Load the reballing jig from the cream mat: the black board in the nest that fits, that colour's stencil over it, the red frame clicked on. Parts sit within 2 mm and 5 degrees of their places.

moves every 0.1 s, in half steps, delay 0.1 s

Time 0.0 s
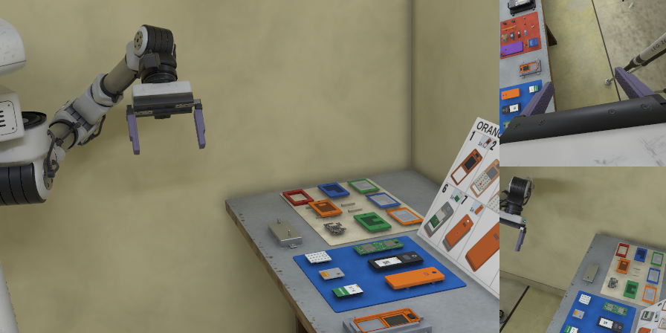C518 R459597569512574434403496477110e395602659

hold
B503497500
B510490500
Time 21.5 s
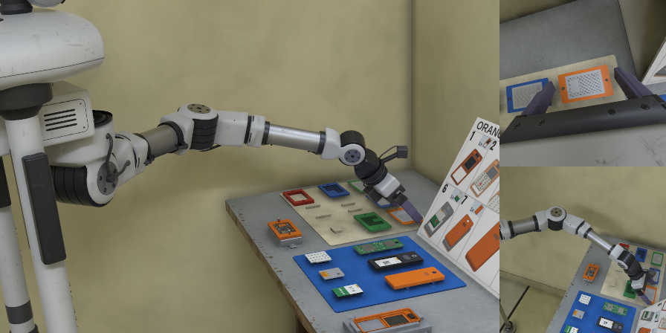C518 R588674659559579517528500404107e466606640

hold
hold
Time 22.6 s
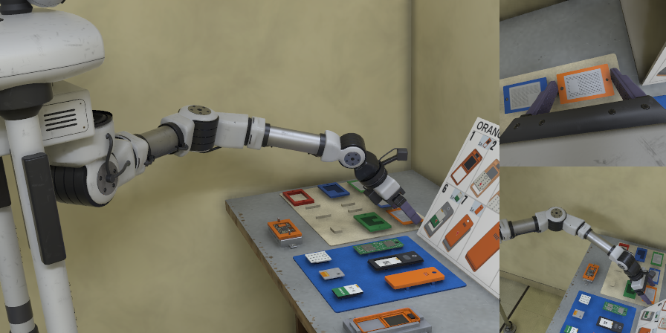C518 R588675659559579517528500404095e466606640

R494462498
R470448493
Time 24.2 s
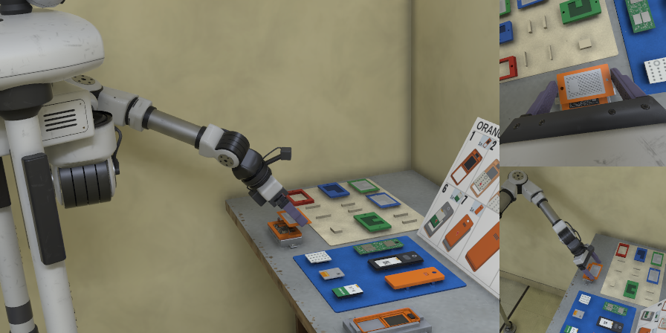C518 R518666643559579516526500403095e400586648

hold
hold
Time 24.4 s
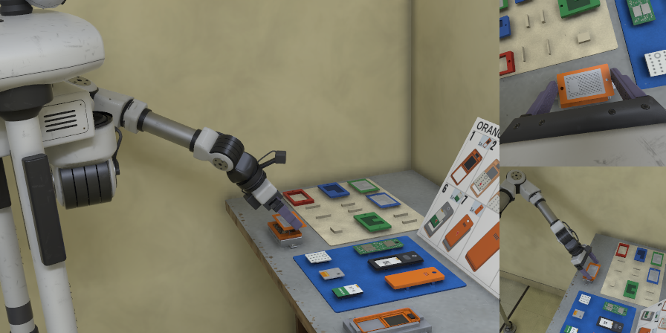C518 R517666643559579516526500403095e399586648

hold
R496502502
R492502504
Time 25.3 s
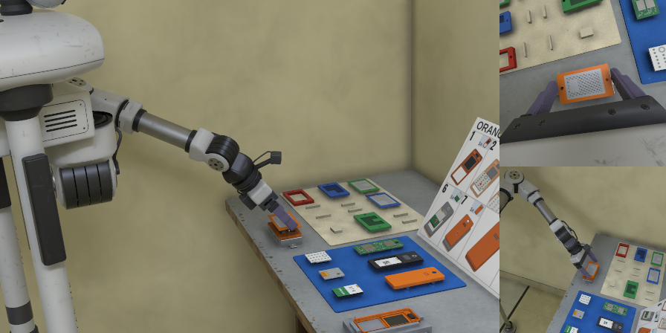C518 R514667645559579516526500403095e396586647

R500508500
R500510500
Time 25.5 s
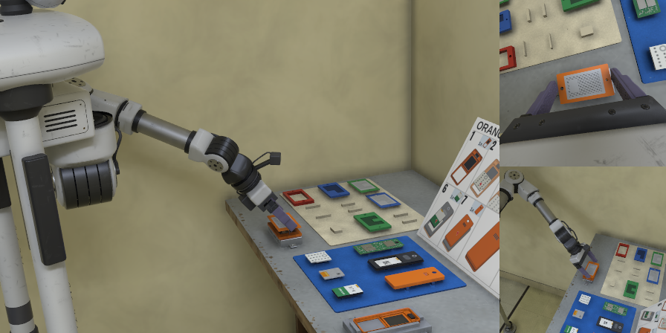C518 R514668645559579516525500403095e396587647

R500512500
R500512500
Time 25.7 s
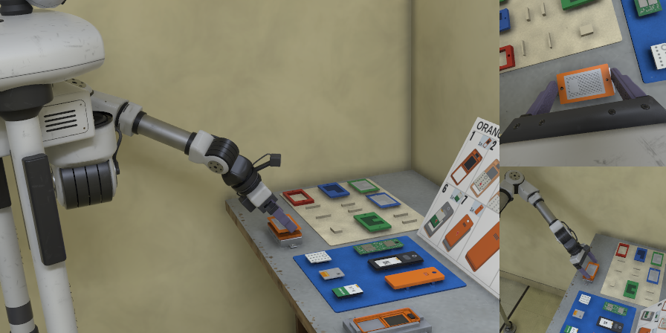C518 R514669645559579516526500403095e396588648

R500508500
R500506500
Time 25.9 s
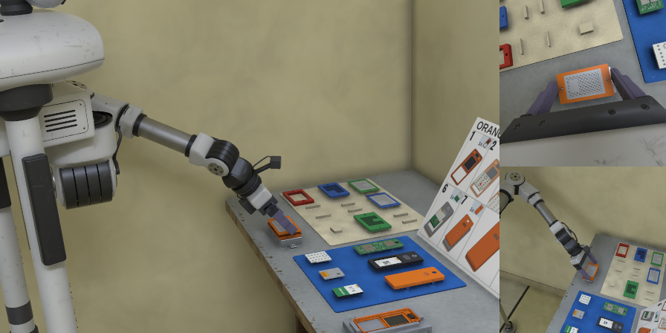C518 R514670645559579516526500403095e396589648

hold
hold
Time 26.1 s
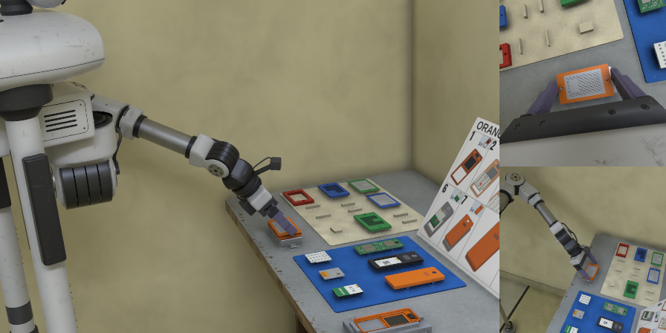C518 R514671645560579516526500403095e396590648

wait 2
R500502500500500500510
R500502500500500500508
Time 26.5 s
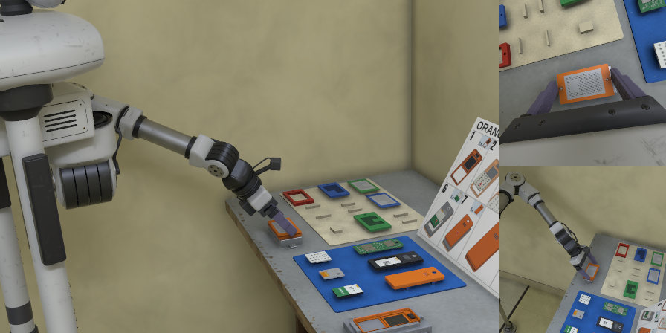C518 R514671645560579516526500403095e396590648

hold
hold
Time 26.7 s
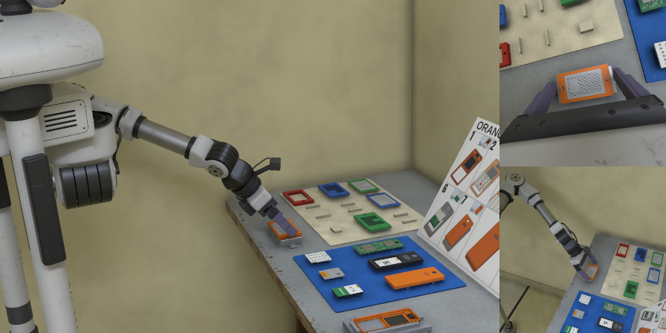C518 R514671645560579516526500403105e396590648

hold
R500498500
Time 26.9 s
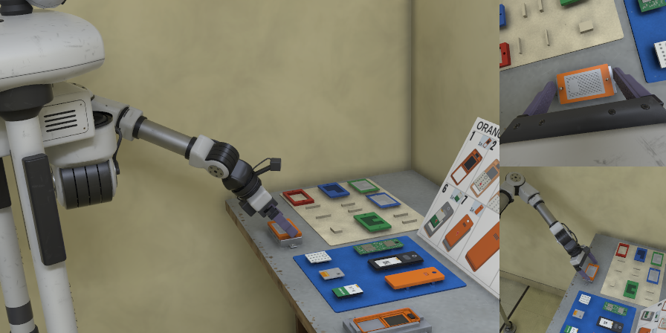C518 R514671645560579516526500403103e396590648

hold
hold
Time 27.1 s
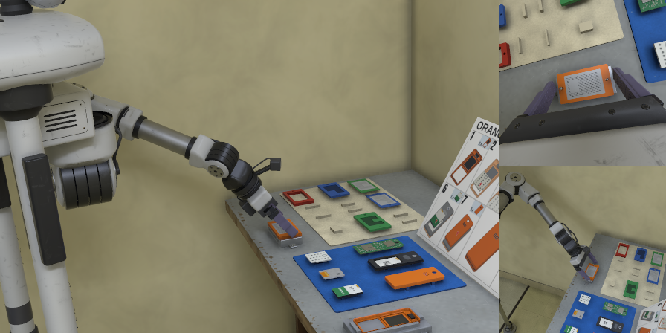C518 R514671645560579516526500403103e396590648

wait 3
R500486500
R502470504500496500500
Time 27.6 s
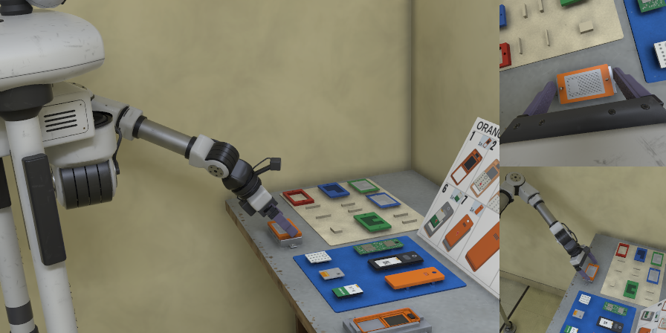C518 R514670645560579516526500403103e396589648

R505462524499480502500e511474498
R509466549499460504465e525480503
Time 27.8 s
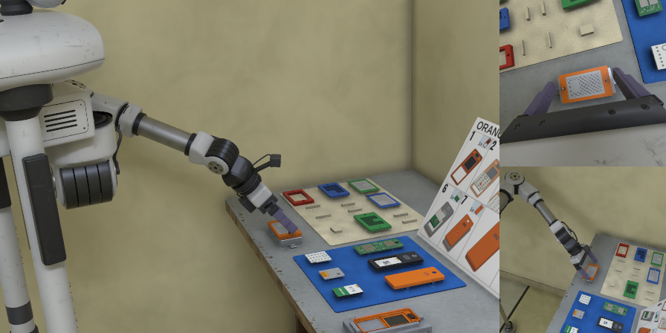C518 R514667646559579517529500404103e396586647

R514480567498446506500
R513494574495438506500
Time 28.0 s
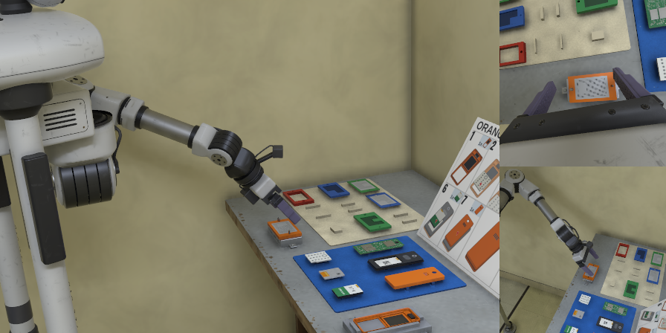C518 R515663652554580527544500410101e401586648

R515502575495434506500
R515504575496434505500
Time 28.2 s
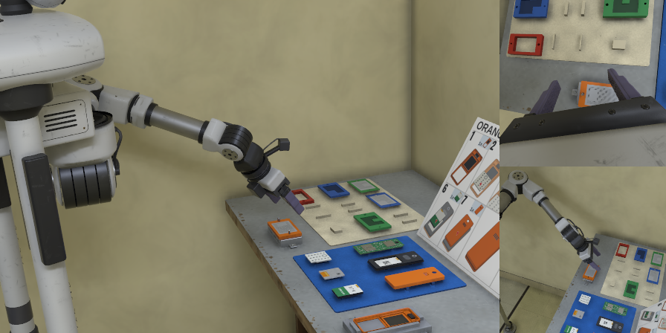C518 R517663660544582537564500423072e407587650

R515502578495434504500e573510508
R515502578495434504500e575508505
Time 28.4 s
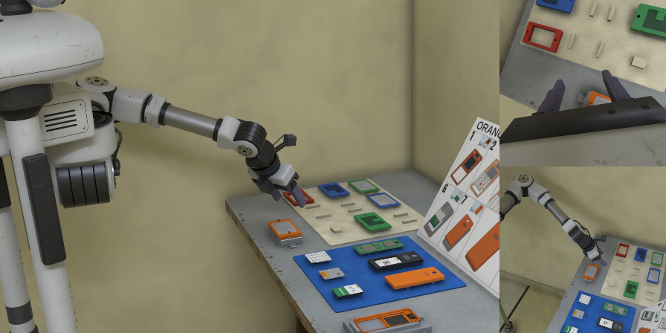C518 R518664668533583545581500441068e415589651

R514504577493434503500e578512502
R515504575493436503500
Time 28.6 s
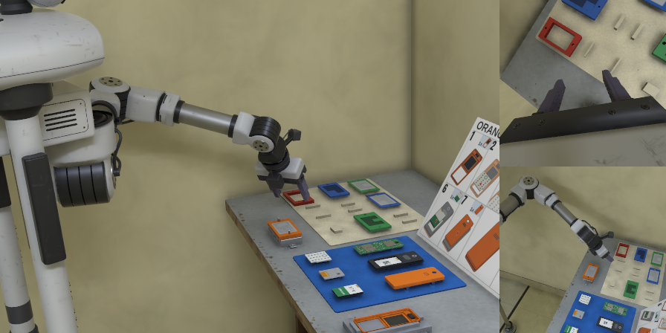C518 R520664676520585549593500463068e423590651

R514504577493436503500
R514504577493436500500
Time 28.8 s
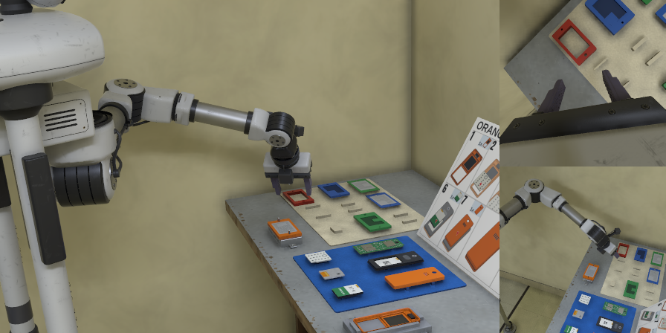C518 R521664685507586550599500486068e432592651

R514512577493442500500
R516518576496452499500
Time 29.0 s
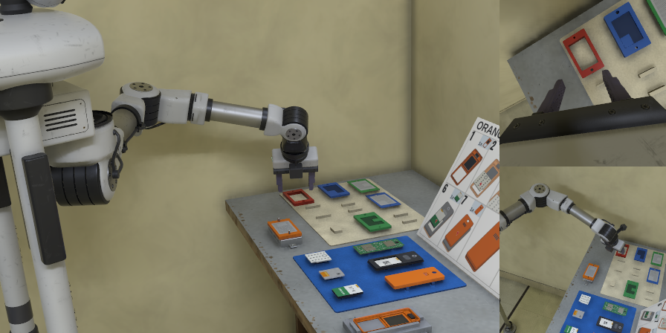C518 R523665693496588547600500510068e440595650

R511520560498470499500
R506518539500488500500
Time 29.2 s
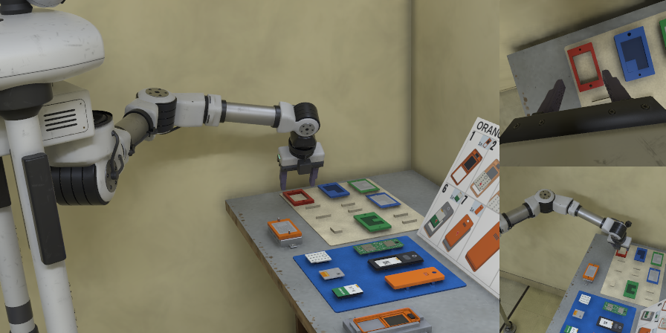C518 R525667701488589544597500526068e448599648

R503510520
hold
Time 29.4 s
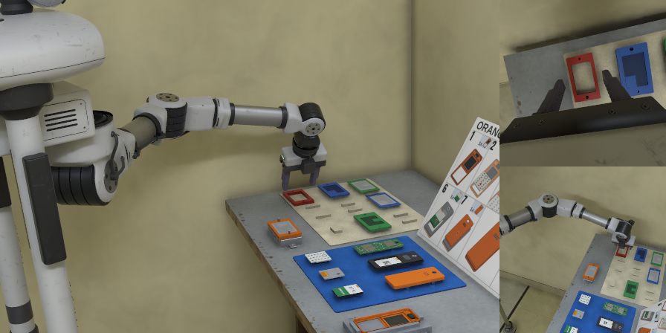C518 R525669704487589544596500529068e450600647

hold
hold
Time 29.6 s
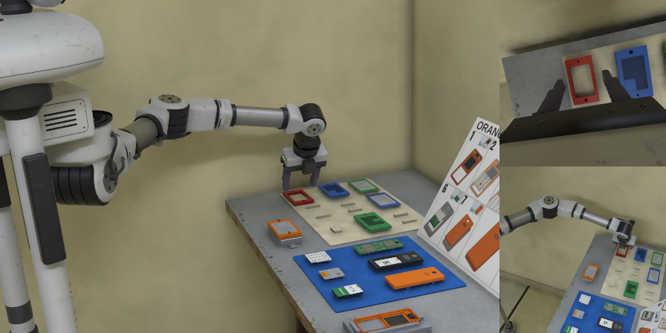C518 R525669704487589544596500528068e449600647

R497510500
R493520500
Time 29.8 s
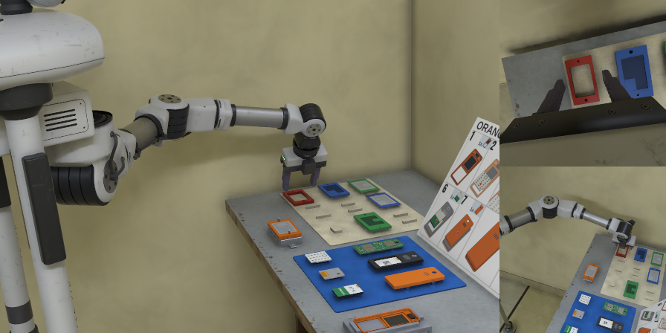C518 R525670704487589544596500528068e449601647

R493528500
R496530499
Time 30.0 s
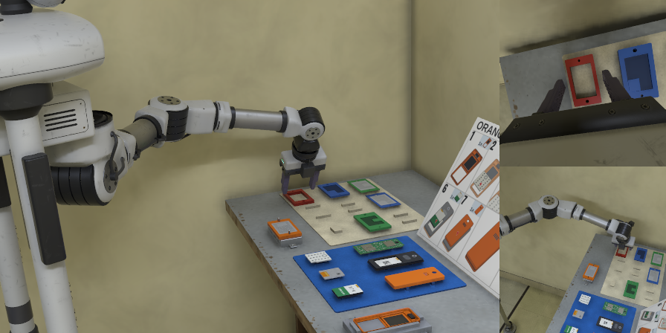C518 R524673704487589544596500528068e449602648

R498522499
R501512498
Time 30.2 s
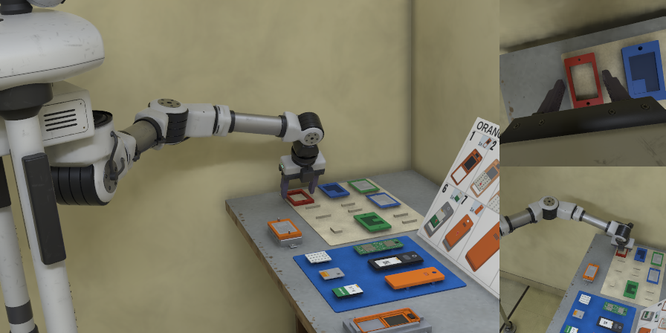C518 R524675704487589544596500528068e449603648

hold
R500502500
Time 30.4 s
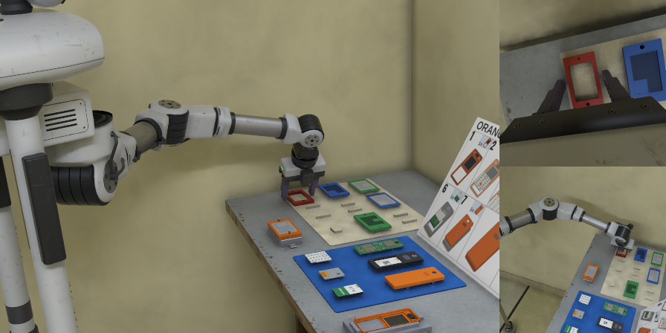C518 R524676704487589544596500528068e449604648

R500500500500500500475
hold
R500500500
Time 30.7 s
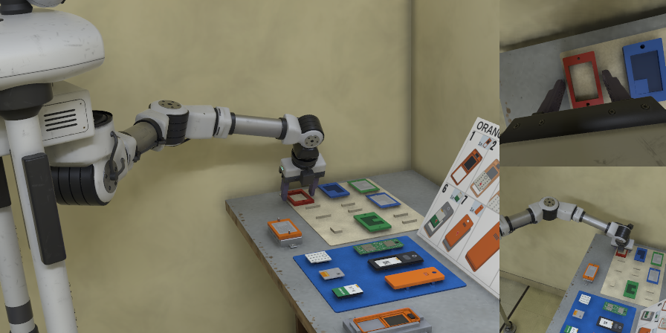C518 R524676704487589544596500528068e449604648

hold
hold
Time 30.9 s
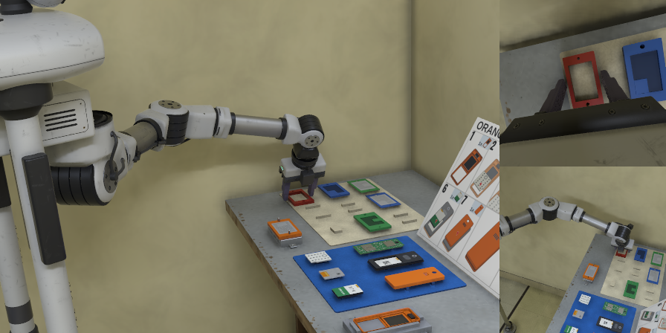C518 R524676704487589544596500528055e449604648

hold
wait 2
R500484500
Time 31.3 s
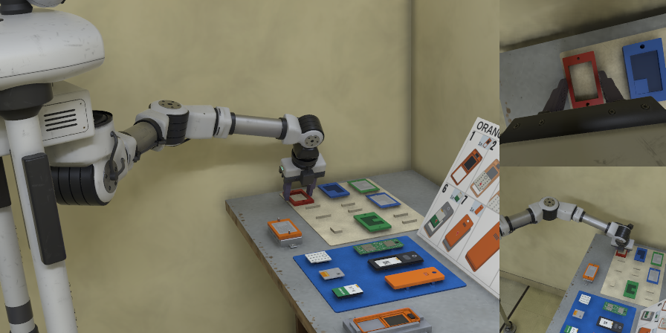C518 R524676704487589544596500528055e449604648

R500468497500502500500
R497450490500516500500
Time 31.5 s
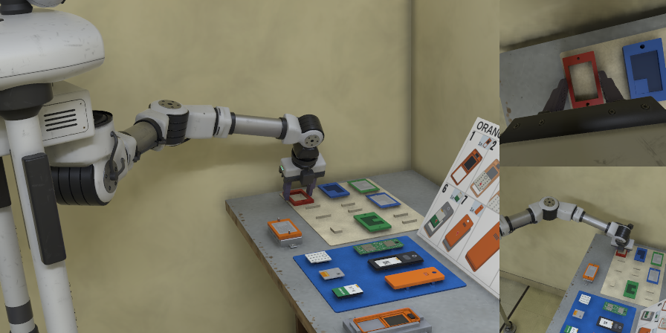C518 R524674704487589544596500528055e448602648

R496442482500534500500
R494458474500550500500
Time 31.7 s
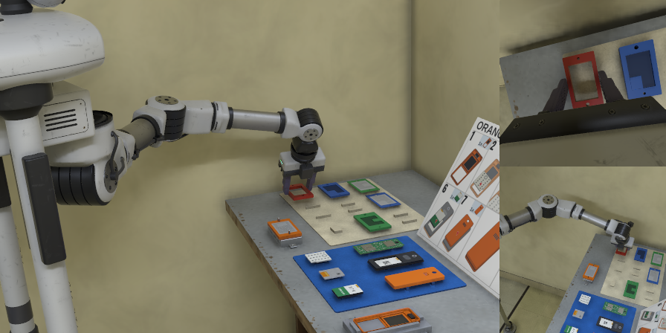C518 R524668703491589545598500520055e443597649

R493482468500560500500
R493496465500566500500
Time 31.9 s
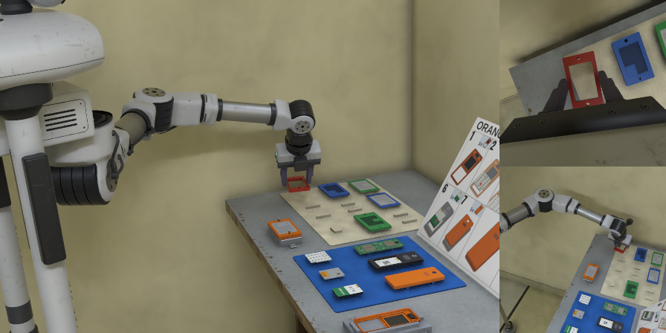C518 R523664700500589546600500500055e435595651

R494500464500568500500
R493500463500566500500
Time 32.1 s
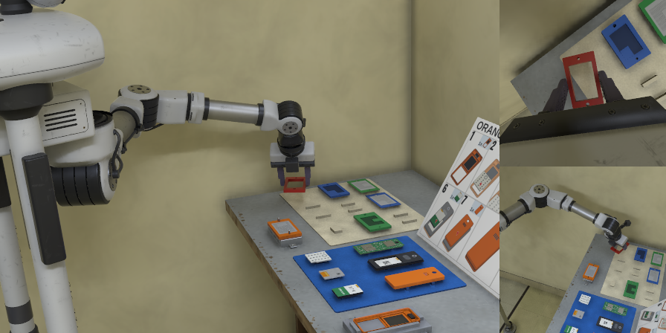C518 R522664696511588545597500475055e427594652

R491500464497566500500
R491498464497568500500
